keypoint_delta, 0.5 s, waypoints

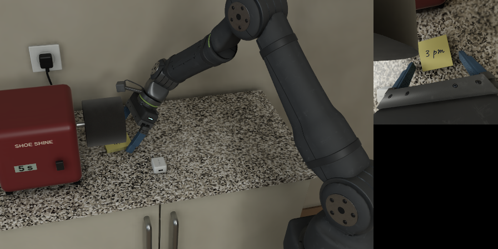R -143 846 1039, -53 82 -22, -39 0 92, 110. Camera 864, 3 61 79, 100 -5 0

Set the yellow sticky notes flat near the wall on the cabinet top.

R500500499470500569529500432
